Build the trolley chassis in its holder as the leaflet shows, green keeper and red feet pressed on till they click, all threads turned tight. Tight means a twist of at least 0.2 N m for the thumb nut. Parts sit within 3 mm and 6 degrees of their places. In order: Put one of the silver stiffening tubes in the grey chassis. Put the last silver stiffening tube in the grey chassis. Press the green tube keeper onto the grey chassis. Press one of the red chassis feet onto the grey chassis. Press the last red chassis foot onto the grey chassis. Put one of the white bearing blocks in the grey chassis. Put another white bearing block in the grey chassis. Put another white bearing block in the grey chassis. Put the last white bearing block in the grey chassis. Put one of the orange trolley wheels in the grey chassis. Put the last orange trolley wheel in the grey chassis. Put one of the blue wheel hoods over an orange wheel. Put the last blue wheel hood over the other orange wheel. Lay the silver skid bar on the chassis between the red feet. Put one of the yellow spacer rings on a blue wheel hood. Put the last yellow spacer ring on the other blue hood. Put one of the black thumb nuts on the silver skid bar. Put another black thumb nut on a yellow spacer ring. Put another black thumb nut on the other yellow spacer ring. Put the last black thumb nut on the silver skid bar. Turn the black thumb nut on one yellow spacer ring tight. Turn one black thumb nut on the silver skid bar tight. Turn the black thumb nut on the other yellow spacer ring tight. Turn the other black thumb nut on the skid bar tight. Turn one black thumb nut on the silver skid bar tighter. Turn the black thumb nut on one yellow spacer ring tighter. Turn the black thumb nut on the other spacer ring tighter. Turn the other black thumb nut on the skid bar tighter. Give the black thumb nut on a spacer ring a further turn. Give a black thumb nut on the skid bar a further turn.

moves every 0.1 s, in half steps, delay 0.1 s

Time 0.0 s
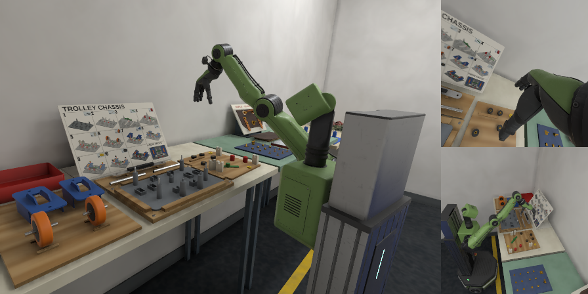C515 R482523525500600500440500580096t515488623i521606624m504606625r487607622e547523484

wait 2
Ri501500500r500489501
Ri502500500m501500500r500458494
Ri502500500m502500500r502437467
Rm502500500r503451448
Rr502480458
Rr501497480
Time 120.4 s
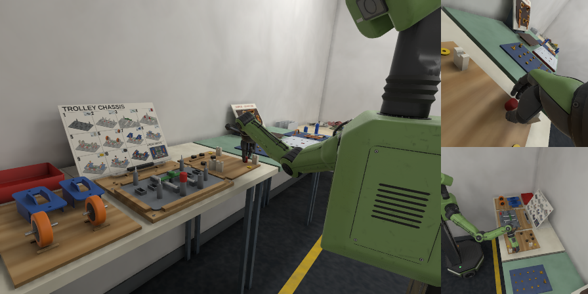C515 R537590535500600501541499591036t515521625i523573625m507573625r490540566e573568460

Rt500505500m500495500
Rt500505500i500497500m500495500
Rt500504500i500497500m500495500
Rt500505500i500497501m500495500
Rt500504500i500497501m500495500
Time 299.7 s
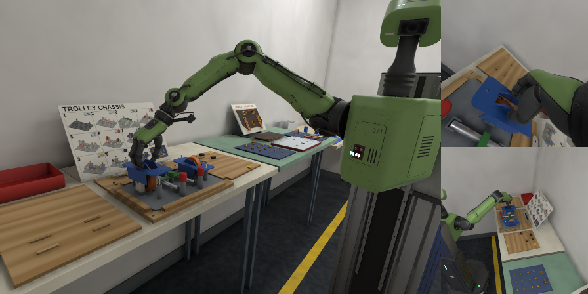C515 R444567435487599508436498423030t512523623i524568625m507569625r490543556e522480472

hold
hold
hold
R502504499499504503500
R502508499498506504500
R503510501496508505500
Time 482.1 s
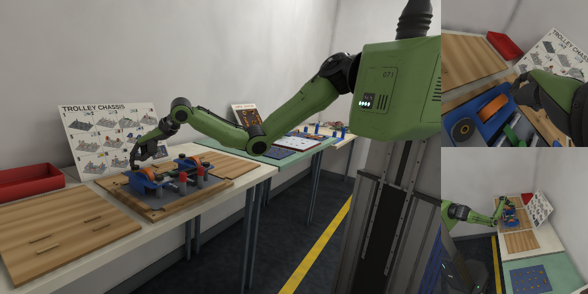C515 R443573446497600500405497530000t533578594i531602624m505540564r490537559e534551462

R538520526502508493500i499499500
R531516516i494499500
hold
Ri493495502
hold
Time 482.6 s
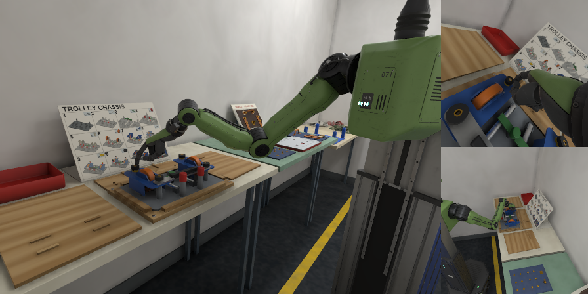C515 R448574449497600501406497533000t533578594i532611620m505540564r490537559e538554466

Ri495494503
Ri494494503
Ri494493503
R501506502501502494500i495493503
R500486497i501501499
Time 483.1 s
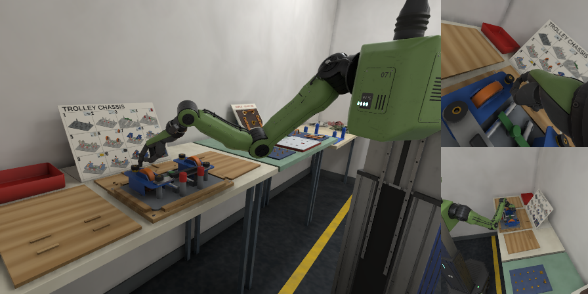C515 R448576450499600502406499533000t533578594i525605623m505540564r490537559e537554465

R506462495i503504498
R514444489503498500500i503505498
R537452470503488500500i502503499
R564470452502480499500
R579482445502478499500
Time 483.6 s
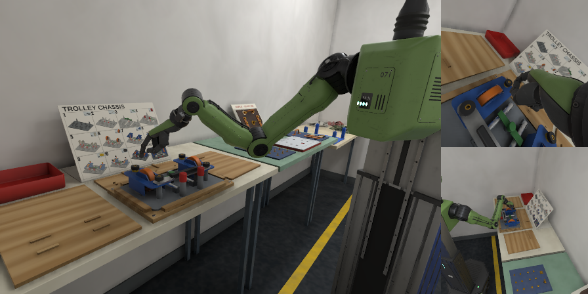C515 R459564442499600503403498524000t533578594i529610621m505540564r490537559e538555464

R580488443500478500500
R570504449499480498500
R556520461499484498500
R531532478499490498500
R511536491499496498500
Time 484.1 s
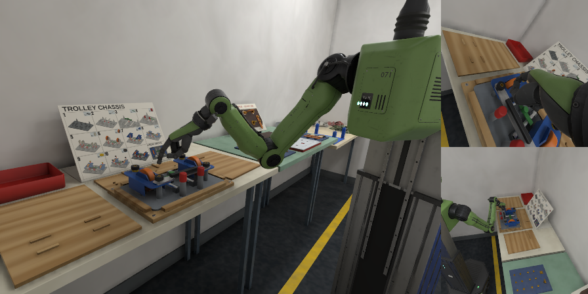C515 R473568433498600502400498510000t533578594i529610621m505540564r490537559e548563461

R502526496
hold
hold
hold
hold
R501510502502500499500
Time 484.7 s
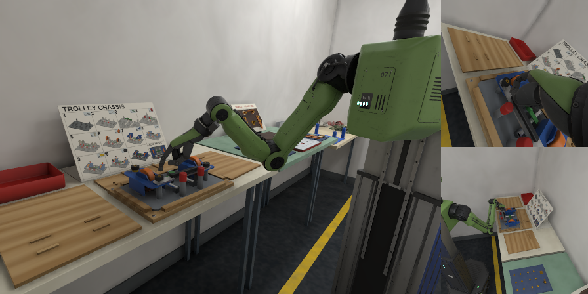C515 R473570432499600502400499510000t533578594i529610621m505540564r490537559e550564461

R501522502
R503524500
R504520499500498500500
R516512488499496498500
R527504476496494498500
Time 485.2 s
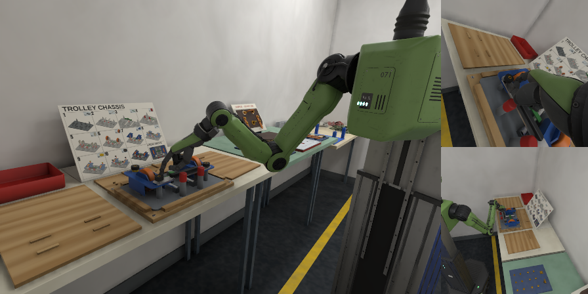C515 R474575432500600502400500508000t533578594i529610621m505540564r490537559e553565461

R518500468496492498500
R503498462497490500500
R483498463497490500500i503501500
R463500470i504503499
R457502491500500500500i504505498
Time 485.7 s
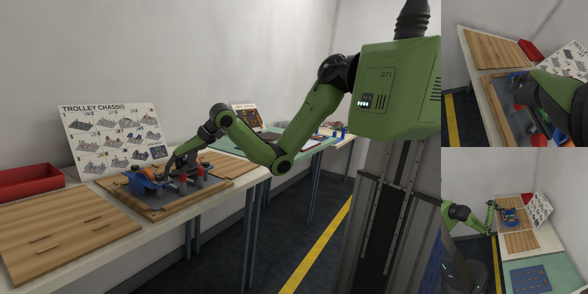C515 R475575425501600499400501502000t533578594i526602624m505540564r490537559e552565455

R459502512501504502500i504509497
R478500530504508502500
R499498537504510502500i500506498
R519500533i499502499
R533500522503504500500i498498501
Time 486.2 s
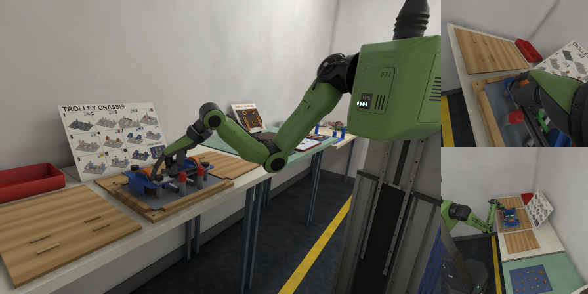C515 R469575429500600501400500507000t533578594i533616619m505540564r490537559e551564459

R539500504500500500500i497496502
R537500488497496500500i497493503
R524500473496492498500i499491504
R506498459496490498500i502493503
R483500457497490497500i504494503
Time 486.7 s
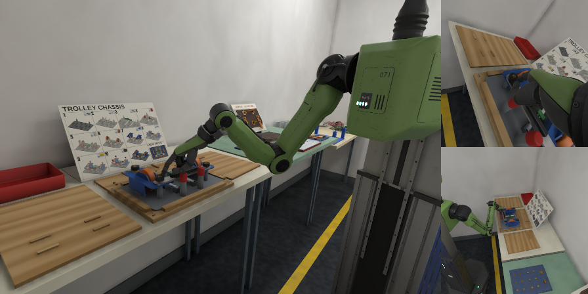C515 R477575429500600500400500505000t533578594i521614620m505540564r490537559e555566459

R466502464i508496501
R457504481500496500500i507503499
R457504504501502502500i507511497
R473502527503506500500i505515496
R493500539504508502500i503513496
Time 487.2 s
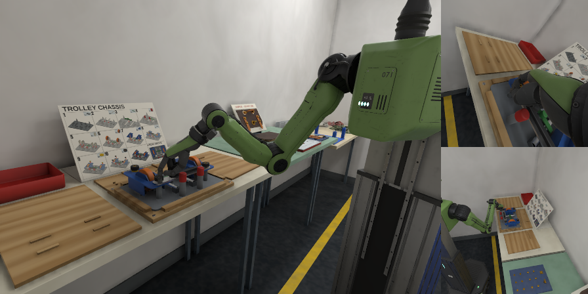C515 R469576425501600500400501503000t533578594i533601624m505540564r490537559e549564455

R517500538504508502500i499508497
R534498527i496503499
R541498506500502500500i495500500
R538498487497498500500i497495503
R523498471496492498500i499492504
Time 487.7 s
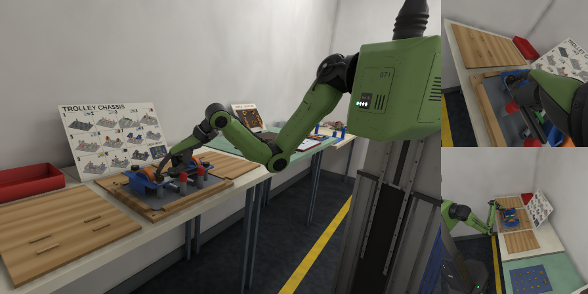C515 R475576431500600501400500507000t533578594i528620616m505540564r490537559e554566461

R504498461496490498500i502490505
R485500458497490500500i506493503
R469502461499490498500i511492503
R460506473502494499500i516496502
R459510484502496499500i518501500
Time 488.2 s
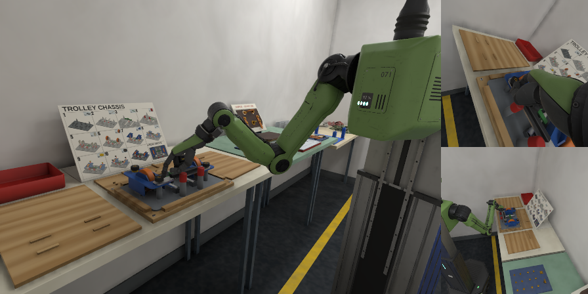C515 R473574428500600499400500505000t533578594i515602623m505540564r490537559e551564457

R471512495503500497500i519507498
R488508504504500499500i517503499
R519504511504500499500i512501499
R538500513503500500500i507501499
R542500502500498500500i503498501
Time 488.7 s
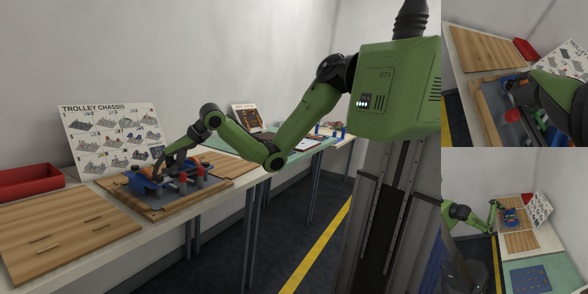C515 R470576431500600501400500508000t533578594i536615619m505540564r490537559e552565460

R542498485499494498500i501496502
R528496465496490498500i501494502
R508498453496488498500i504493503
R482500453497488500500i507491503
R467504455499488498500i510493502
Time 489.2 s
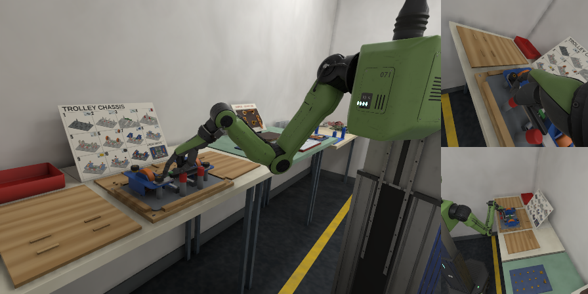C515 R477575428501600499400501506000t533578594i525607622m505540564r490537559e554566458

R471504467i507502499
Ri502506498
R500498500i496505499
R504496502i495504499
hold
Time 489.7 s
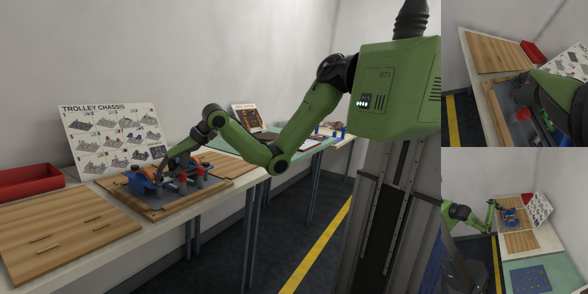C515 R472575424501600499400501501000t533578594i532608622m505540564r490537559e551565454

Ri498501499
R497502500i498501500
Ri499501500
hold
hold
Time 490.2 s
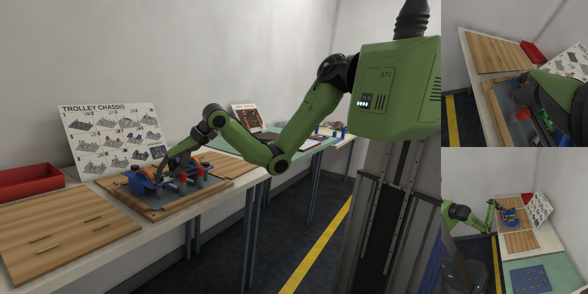C515 R472576423501600499400501501000t533578594i529610621m505540564r490537559e551565454

R485502510501504502500i499500500
R474502518501506502500
R480500529503508500500
R496500537504508502500
R517500535504508502500i497499500
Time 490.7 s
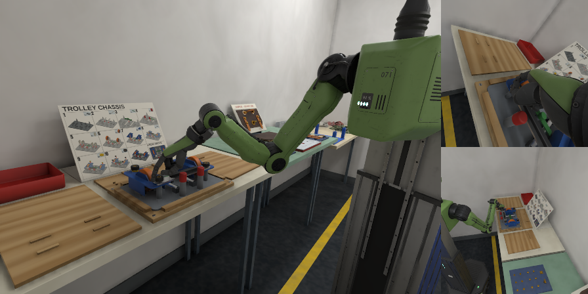C515 R468576427500600500400500505000t533578594i531611621m505540564r490537559e550564457

R534500524i496498501
R541500506500500500500i497496501
R537500488499496498500i499496501
R520500471496492498500
R500500462496492498500i501497501
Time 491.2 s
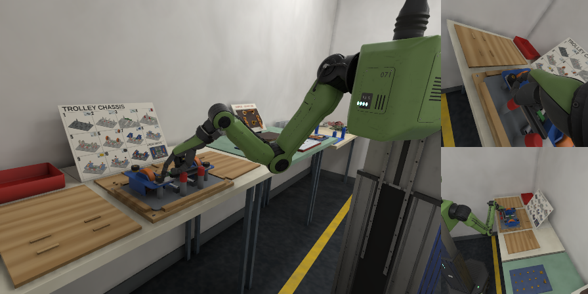C515 R477576429500600500400500505000t533578594i524608621m505540564r490537559e555566459

R481500464496492498500i503499501
R465500472
R458502490500498500500i504506499
R459502510503502500500i505513496
R474500528503508500500i503512496
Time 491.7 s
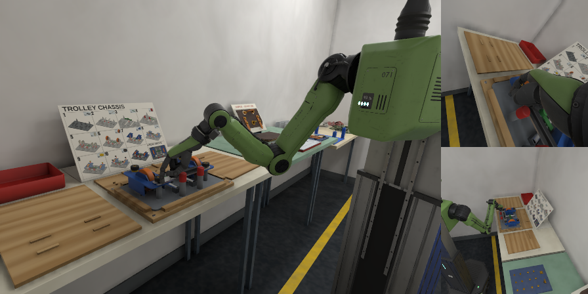C515 R470576424501600500400501502000t533578594i531602624m505540564r490537559e550564454

R494500541502510503500i501511496
R517500538502508503500i499505498
R533500525
R538498506i497500500
R535498490499496498500i497498501
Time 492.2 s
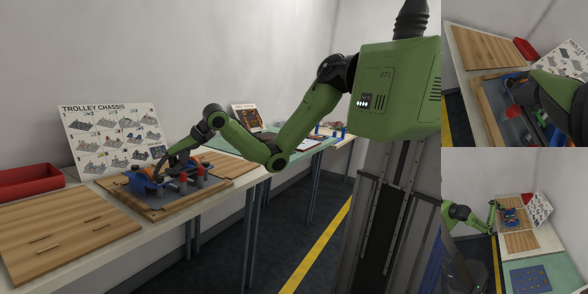C515 R473576431499600501400499507000t533578594i531619617m505540564r490537559e553565461

R522498473498492497500i499495502
R506498459496490498500i502493503
R485498458497490500500i506493503
R468500464i512490505
R460504473500494500500i516494504
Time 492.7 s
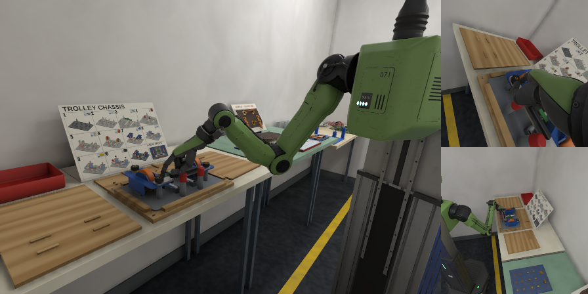C515 R474575428501600499400501505000t533578594i514611620m505540564r490537559e552565457

R461506483502496499500i518496503
R473508496503498500500i518500501
R495508509504500499500i514496501
R522502521504502499500i508498500
R539500520503502500500i505498500
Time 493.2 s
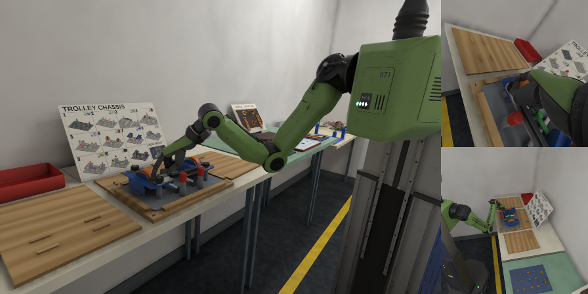C515 R468576429500600501400500507000t533578594i535610621m505540564r490537559e550564459

R542500505500498500500i500496502
R540500486499496498500i497490504
R528498468496492498500i501487505
R512498454496488498500i503483506
R485500453497488500500i506488504
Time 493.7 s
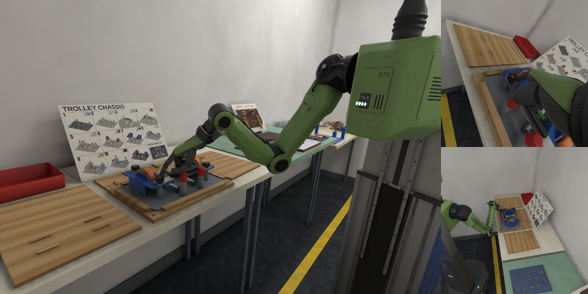C515 R476576430500600499400500507000t533578594i525613620m505540564r490537559e555566459

R465502456499490498500i507494502
R458502483502496499500i503497500
R465502510503502500500i500506499
R482500529502506503500i498507498
R500500536504508502500i496507499
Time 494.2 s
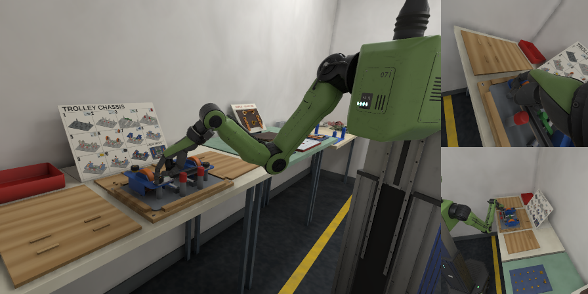C515 R468576425501600500400501504000t533578594i535603623m505540564r490537559e549564456

R517500538504508502500i495505499
R531500532i494501500
R527498522501504502500i495499500
Ri495497501
Ri499497501
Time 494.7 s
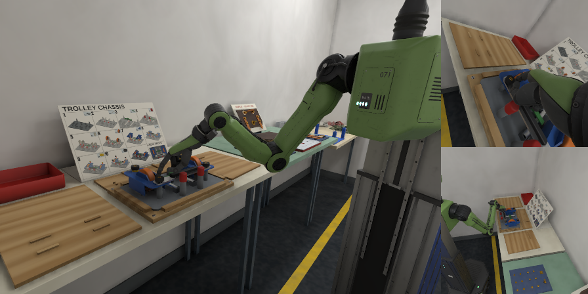C515 R473576433499600502400499509000t533578594i528612620m505540564r490537559e553565462

R499502498
R499502498i502498501
hold
hold
hold
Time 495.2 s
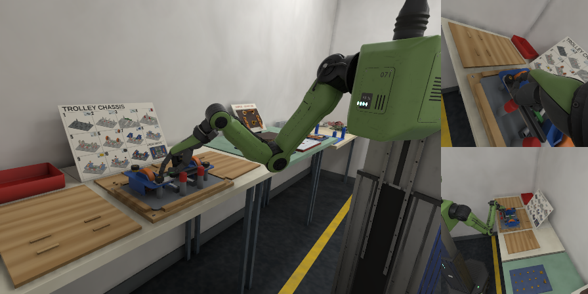C515 R473576433499600502400499509000t533578594i529610621m505540564r490537559e553565461

R500498500
hold
hold
hold
R517500489499498498500
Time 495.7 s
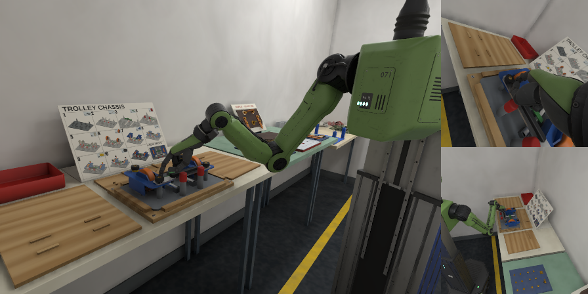C515 R473576432499600502400499509000t533578594i529610621m505540564r490537559e553565461

R528500478496494498500
R521500468496490498500
R504498461496490498500i503498501
R485498458497490500500i504497501
R467498462i510497501
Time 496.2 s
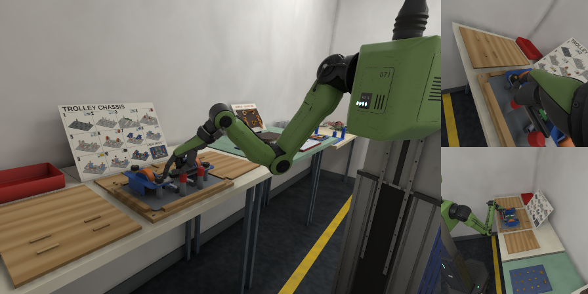C515 R475575428501600499400501505000t533578594i515608622m505540564r490537559e554566457

R460502473500494500500i514501500
R460504486503498500500i517504499
R470508498503500500500i518510498
R483510508503502500500i517516497
R506508511504502499500i514514497
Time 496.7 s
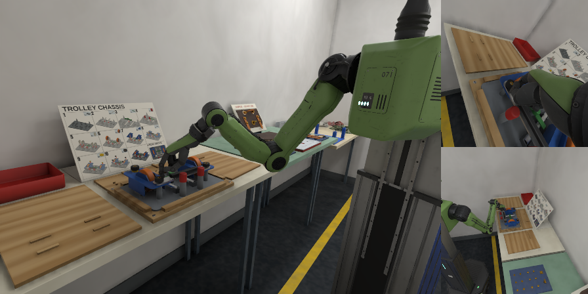C515 R469576431500600501400500508000t533578594i529605623m505540564r490537559e550564459

R526504513i513509496
R527500512503500500500i510508495
hold
R503498498i503502498
R499500496i499499501
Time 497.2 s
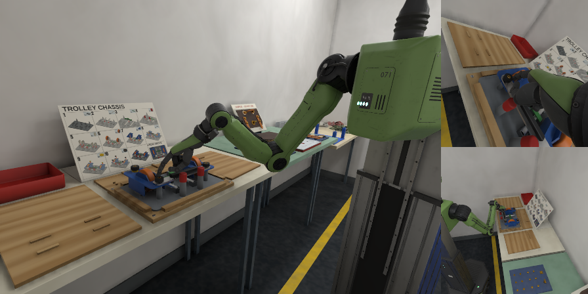C515 R473576433500600502400500509000t533578594i539616617m505540564r490537559e553565462

Ri499502499
Ri497497502
R503498495i497499501
R514500486497496500500i497498501
R525500477497494500500i497497502
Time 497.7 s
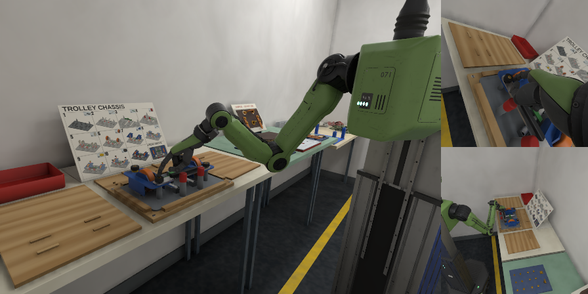C515 R474576432500600501400500508000t533578594i532617618m505540564r490537559e553565461

R521500468496490498500i499492504
R506498459496490498500i502489505
R485500456496490498500i507492503
R469502461499490498500i511493503
R460506473502494499500i516497501
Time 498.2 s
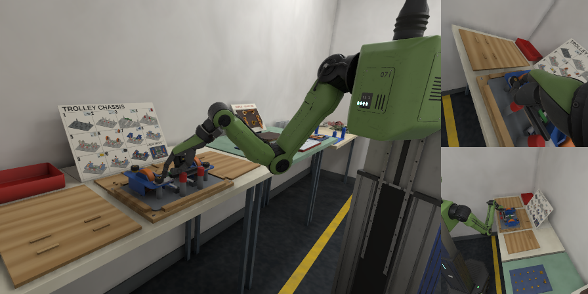C515 R474574428500600499400500505000t533578594i516602623m505540564r490537559e552565457

R459510484502496499500i518500500
R471512495503498497500i518508498
R490510503504500499500i517510497
R515506506503500500500i514507497
R536500510503500500500i509504497
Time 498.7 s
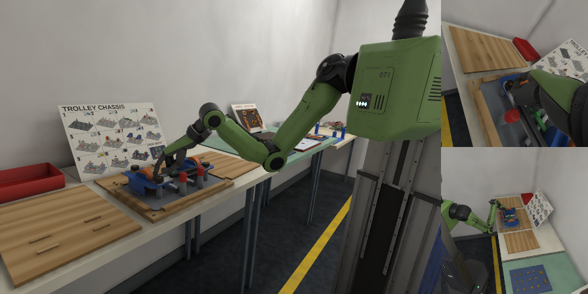C515 R469576430500600501400500508000t533578594i533610621m505540564r490537559e550564459

R542498502500498500500i508501499
R540498483499494498500i505496501
R527496466497490500500i504492503
R510496451497486500500i504491504
R487498449497486500500i507490504
